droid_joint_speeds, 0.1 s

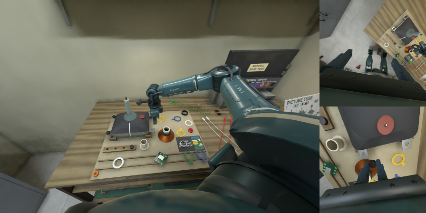R joints 92 49 -112 91 -90 69 -19, 493 -282 105, 1 0 -100, 87 -49 1, 20. L joints 146 11 -138 47 -31 108 -158, 500 182 565, 0 0 -100, 0 -100 0, 110. Torso joints 422. Base. Head -34 39. Camera 100 -49 582, 64 -44 -62, -57 -82 0

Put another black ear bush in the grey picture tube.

[-0.22, -0.46, 0.17, -1.25, 0.29, 0.06, -0.81, 0.87, 0.00, 0.00, 0.00, 0.00, 0.00, 0.00, 0.00, 0.00, 0.000, 0.000, 0.000, 0.00, 0.00, 0.00]
